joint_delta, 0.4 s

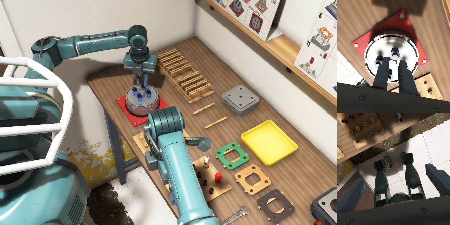R joints 112 25 -81 109 -65 100 -93, 349 -48 288, 0 0 -100, 0 -100 0, 110. L joints 53 76 -47 94 82 -96 -107, 425 474 109, 1 0 -100, 86 -51 1, 17. Torso joints 402. Base. Camera 214 -482 1047, 21 63 -75, 95 -32 0

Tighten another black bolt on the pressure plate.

R500499500499500500500500 L491493495475492515455485 B500500500
